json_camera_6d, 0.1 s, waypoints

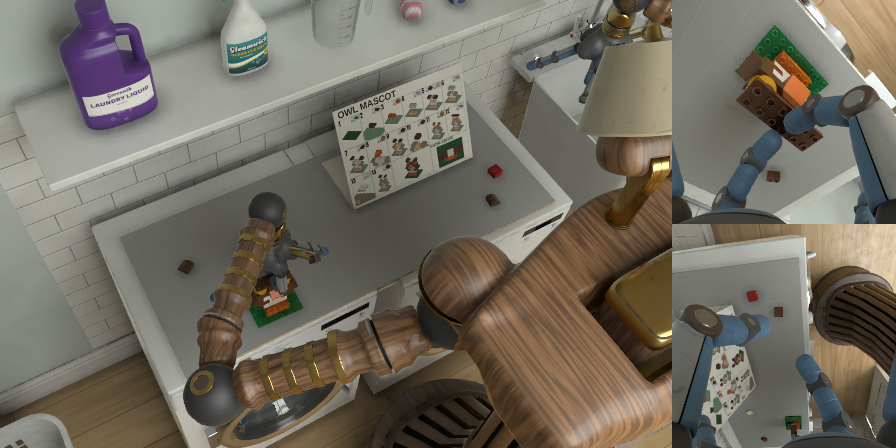R 616 -334 1750, -5 56 83, -37 76 -53, 44, tips 0 -32 179, 143 0 160, 0 32 179, -145 0 158. L -158 130 1741, -5 56 83, 47 75 -48, 11, tips 0 14 163, 145 0 158, 0 -17 163, -146 0 157. Base. Camera 1674, 5 -56 -83
{"right": {"position": [0.616, -0.334, 1.750], "rotation": [0.928, 0.333, -0.166, -0.369, 0.760, -0.535], "gripper": 0.044, "thumb": [0.000, -0.032, 0.179], "index": [0.143, 0.000, 0.160], "middle": [0.000, 0.032, 0.179], "ring": [-0.145, 0.000, 0.158]}, "left": {"position": [-0.158, 0.130, 1.741], "rotation": [0.884, -0.362, 0.296, 0.465, 0.745, -0.477], "gripper": 0.011, "thumb": [0.000, 0.014, 0.163], "index": [0.145, 0.000, 0.158], "middle": [0.000, -0.017, 0.163], "ring": [-0.146, 0.000, 0.157]}, "base": [0.000, 0.000, 0.000]}

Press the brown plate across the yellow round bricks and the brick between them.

{"right": {"position": [0.616, -0.334, 1.750], "rotation": [0.928, 0.333, -0.166, -0.369, 0.762, -0.532], "gripper": 0.044, "thumb": [0.000, -0.032, 0.179], "index": [0.147, 0.000, 0.157], "middle": [0.000, 0.032, 0.179], "ring": [-0.147, 0.000, 0.158]}, "left": {"position": [-0.158, 0.131, 1.743], "rotation": [0.882, -0.365, 0.297, 0.468, 0.743, -0.477], "gripper": 0.003, "thumb": [0.000, 0.009, 0.163], "index": [0.146, 0.000, 0.158], "middle": [0.000, -0.012, 0.163], "ring": [-0.146, 0.000, 0.157]}, "base": [0.000, 0.000, 0.000]}
